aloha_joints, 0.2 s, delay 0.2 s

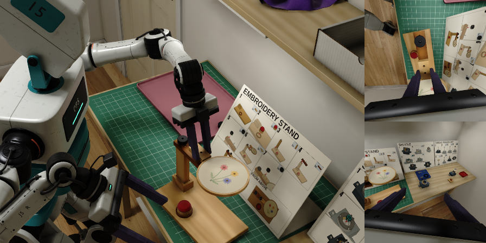R joints 79 91 -40 125 87 -78 -149, 461 -383 344, 76 7 -64, 9 -100 0, 128. L joints 103 9 -79 73 -86 92 -160, 524 -35 243, 17 -18 -97, 73 69 0, 31. Torso joints 312. Base. Camera 621 -1086 1275, -11 75 -65, 99 14 0
[1.798, 0.149, -1.384, 1.279, -1.498, 1.614, -2.795, 0.25, 1.371, 1.585, -0.694, 2.174, 1.527, -1.370, -2.605, 1.00, 0.312, 0.000, 0.000, 0.000]

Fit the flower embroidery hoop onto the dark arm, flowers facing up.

[1.783, 0.156, -1.392, 1.296, -1.508, 1.598, -2.788, 0.17, 1.371, 1.585, -0.694, 2.174, 1.527, -1.370, -2.605, 1.00, 0.312, 0.000, 0.000, 0.000]
